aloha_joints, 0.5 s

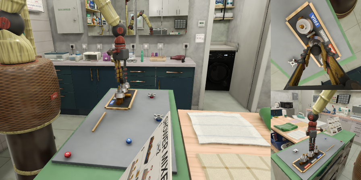R joints -19 21 36 92 -1 30 -40, 545 181 1023, 1 0 -100, -87 50 -1, 31. Torso joints 412. Base. Camera 778 -817 1307, -14 93 -33, 99 14 -2
[-0.339, 0.373, 0.622, 1.614, -0.011, 0.517, -0.697, 0.23, 0.412, 0.000, 0.000, 0.000]

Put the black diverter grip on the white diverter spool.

[-0.339, 0.377, 0.625, 1.614, -0.012, 0.512, -0.696, 0.33, 0.411, 0.000, 0.000, 0.000]
